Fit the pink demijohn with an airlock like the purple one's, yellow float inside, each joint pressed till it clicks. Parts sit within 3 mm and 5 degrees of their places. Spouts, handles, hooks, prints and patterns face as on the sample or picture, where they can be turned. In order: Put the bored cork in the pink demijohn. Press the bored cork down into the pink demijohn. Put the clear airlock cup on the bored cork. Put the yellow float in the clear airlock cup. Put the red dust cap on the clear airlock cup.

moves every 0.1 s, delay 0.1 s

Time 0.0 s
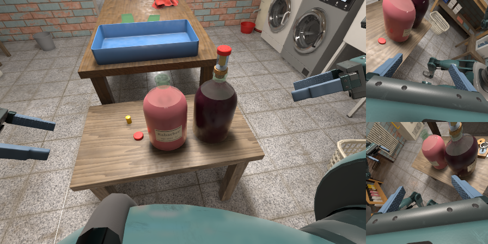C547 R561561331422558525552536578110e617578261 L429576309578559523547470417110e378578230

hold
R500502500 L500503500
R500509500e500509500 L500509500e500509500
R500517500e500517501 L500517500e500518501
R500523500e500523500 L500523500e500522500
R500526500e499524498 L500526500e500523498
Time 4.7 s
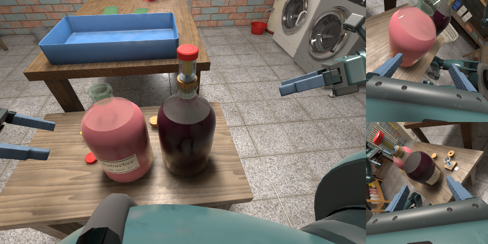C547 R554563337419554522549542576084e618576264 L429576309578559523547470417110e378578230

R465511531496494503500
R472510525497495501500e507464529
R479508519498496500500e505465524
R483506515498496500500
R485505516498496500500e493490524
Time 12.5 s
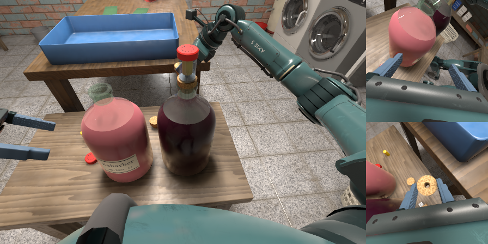C547 R497579392440577525532495594045e575562323 L429576309578559523547470417110e378578230

R490452480500505500500
R487455476500505500500
R485458472500506500500
R483462469500506500500
R481467465500505500500e489489505
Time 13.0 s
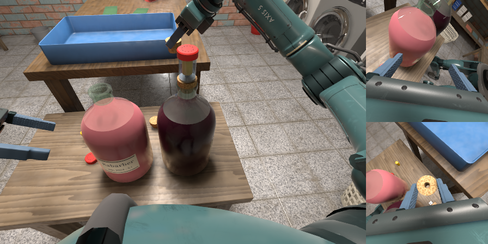C547 R491553380443576530541495591045e573553327 L429576309578559523547470417110e378578230

R480472460500505500500
R478480457500506500500
R477488455499506500500
R477497454499505500500
R477502453500505500500
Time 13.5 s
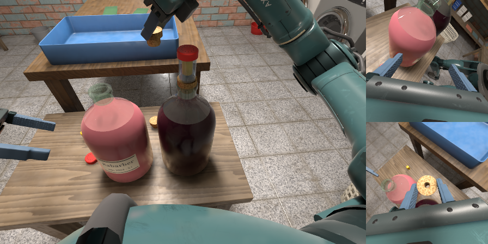C547 R480540359447576537551494586045e566547329 L429576309578559523547470417110e378578230

R477508454500506500500
R477512456499506500500
R478514457499505500500e476491502
R481513460499505500500e480487502
R486509471e485487501
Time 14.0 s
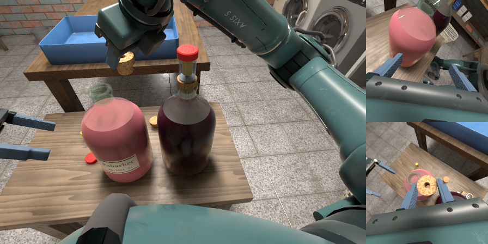C547 R467545334451577542560494580045e554544331 L429576309578559523547470417110e378578230

R491506483500502500500e492489501
R496503492e499492501
hold
hold
hold
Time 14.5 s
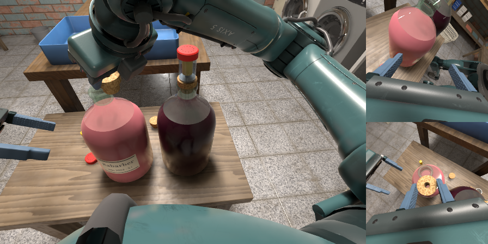C547 R463548325453576544563494577045e549539331 L429576309578559523547470417110e378578230

R495500505
R488500510
R481501515
R476502518
R480508516
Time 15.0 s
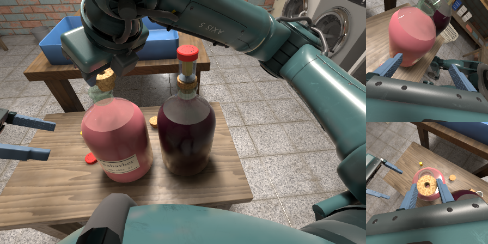C547 R458548329453577544563494577045e546539331 L429576309578559523547470417110e378578230

R487515510
R494515505500500501500
R498512501
R500510500
R500509499
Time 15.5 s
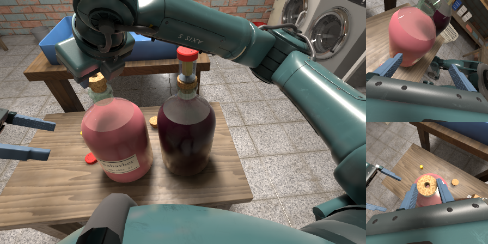C547 R452554334453576544563495577045e543543331 L429576309578559523547470417110e378578230

R500506500
hold
hold
hold
R500502500
R500505500
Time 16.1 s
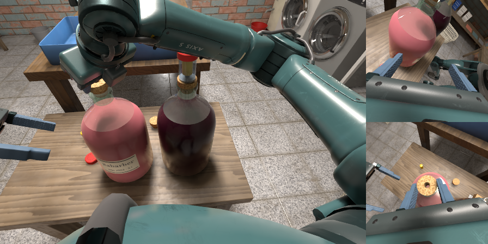C547 R452557334453576544563495577045e544544331 L429576309578559523547470417110e378578230

R500506500
R500506500
R500506500
R500508500
R500511500
